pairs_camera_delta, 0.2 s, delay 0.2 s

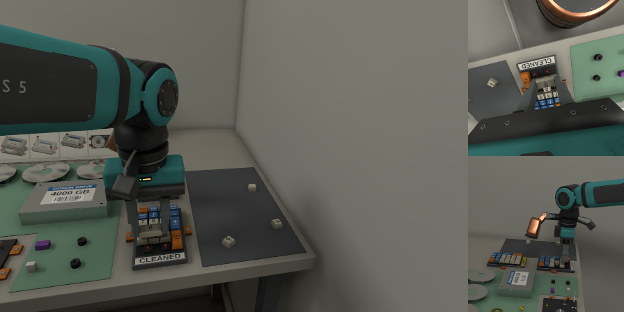R -138 116 483, -7 89 46, -97 5 -25, 35. Camera 379, 7 -89 -45

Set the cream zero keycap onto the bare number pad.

position x=-4 y=+23 z=-3 rotation rx=-0.3 ry=+0.2 rz=+0.2 grip=-35
